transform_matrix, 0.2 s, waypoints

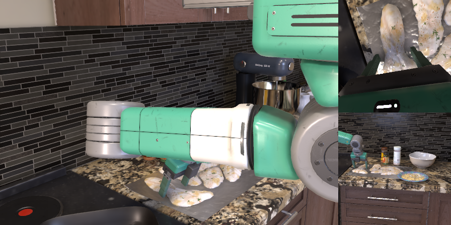R 505 -261 21, 41 -2 -91, -7 -100 0, 84. Base. Camera -110 451 502, 64 -72 -26, -75 -66 -2
matrix: 0.911 -0.065 0.407 0.505 -0.061 -0.998 -0.024 -0.261 0.408 -0.003 -0.913 0.021; gripper: 0.084
base: 0.000 0.000 0.000

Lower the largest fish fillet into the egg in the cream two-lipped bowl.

matrix: 0.911 -0.065 0.407 0.505 -0.061 -0.998 -0.024 -0.261 0.408 -0.003 -0.913 0.020
